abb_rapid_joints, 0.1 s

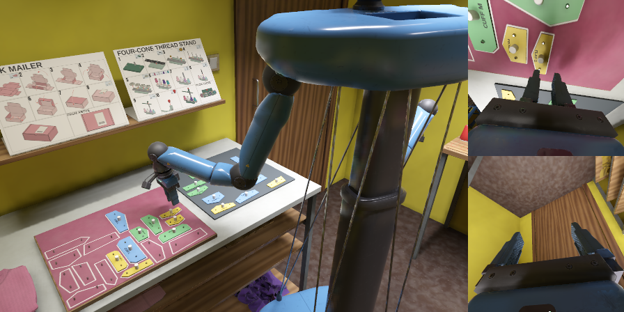R joints 64 -3 125 31 -103 -51, 341 -490 173, 57 0 -82, 0 100 0, 94. L joints 56 13 93 8 -111 -122, 335 540 67, 6 -15 -99, 93 36 0, 26. Torso joints 719. Base. Camera -814 637 846, 85 -26 -46, -30 -95 -2
T_ROB_R: MoveAbsJ [63.9,-3.2,125.4,31.4,-103.0,-51.5], vmax, fine, tool0;
T_ROB_R: g_MoveTo 94.0;
T_ROB_L: MoveAbsJ [55.8,12.7,92.9,8.0,-110.7,-122.3], vmax, fine, tool0;
T_ROB_L: g_MoveTo 25.7;
Set_torso [719.5];
Set_base [0.0,0.0,0.0];

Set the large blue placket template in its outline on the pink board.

T_ROB_R: MoveAbsJ [63.9,-3.2,125.4,31.5,-103.1,-51.5], vmax, fine, tool0;
T_ROB_L: MoveAbsJ [46.8,10.5,96.0,6.4,-109.3,-113.8], vmax, fine, tool0;
